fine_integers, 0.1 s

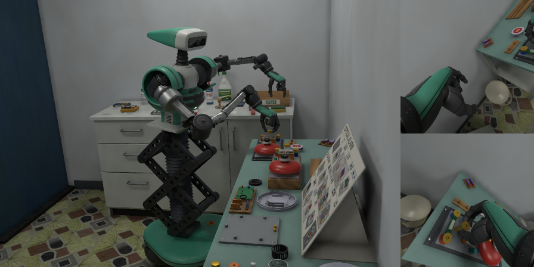R 486 65 77, -1 0 -100, 98 17 -1, 22, tips 15 29 124, 24 64 125, 7 66 125, -9 40 62, -21 39 56. L 433 364 193, 1 0 -100, -100 9 -1, 41, tips 15 -9 125, 15 -85 126, 6 -43 74, -10 -40 66, -21 -39 59. Base. Camera 1156 -1818 648, -47 84 -28, 88 47 -7
48641,6477,7748,-20165,-24033,49,2152,1461,2888,12409,2377,6431,12492,653,6648,12484,-932,3983,6246,-2090,3876,5569,43305,36411,19340,-21135,23158,-46,4053,1514,-852,12451,1484,-8487,12554,618,-4324,7399,-952,-4044,6594,-2105,-3937,5923,0,0,0

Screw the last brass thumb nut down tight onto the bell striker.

48653,6256,7814,-12888,-28612,68,2165,1561,2888,12409,2376,6231,12492,653,6448,12484,-1032,3983,6646,-2090,3876,5969,43308,36354,19333,-21135,23155,-30,4040,1511,-862,12452,1486,-8505,12555,619,-4325,7410,-953,-4043,6598,-2166,-3925,5915,-6,7,2
